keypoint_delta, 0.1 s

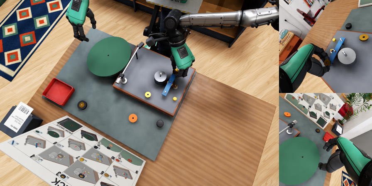R -240 537 436, -1 100 0, -47 0 -88, 50, tips 15 14 124, 24 79 125, 6 79 125, -10 40 66, -22 39 60. L 119 648 303, -3 100 0, -50 -1 87, 15, tips 12 -31 124, 24 -62 125, 7 -60 125, -10 -41 58, -22 -40 53. Base. Camera 1588, -6 95 30, 100 6 0

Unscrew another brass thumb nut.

R499501500503499504499500496t500500500i500500500m500500500r500500500l500500500 L496499500502500479503500519t507471488i498514495m499513494r500500499l500499498 B500500500
